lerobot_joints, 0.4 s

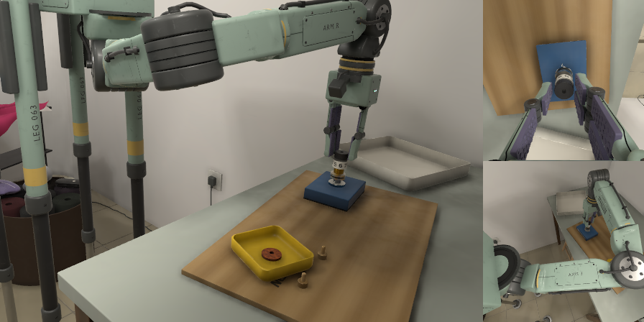R joints 31 100 -78 105 102 -99 -11, 664 183 112, 0 0 -100, -100 4 0, 32. Torso joints 590. Base. Camera 917 -552 348, -52 78 -35, 82 58 7
{"j1.pos": 31.1, "j2.pos": 99.6, "j3.pos": -78.2, "j4.pos": 105.5, "j5.pos": 102.5, "j6.pos": -98.6, "j7.pos": -11.2, "grip.pos": 26, "t1.pos": 590.4, "forward.pos": 0.0, "left.pos": 0.0, "turn_left.pos": 0.0}

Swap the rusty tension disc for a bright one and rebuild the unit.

{"j1.pos": 30.9, "j2.pos": 99.5, "j3.pos": -78.1, "j4.pos": 105.3, "j5.pos": 102.5, "j6.pos": -98.8, "j7.pos": -61.8, "grip.pos": 26, "t1.pos": 589.8, "forward.pos": -0.2, "left.pos": 0.0, "turn_left.pos": 0.0}
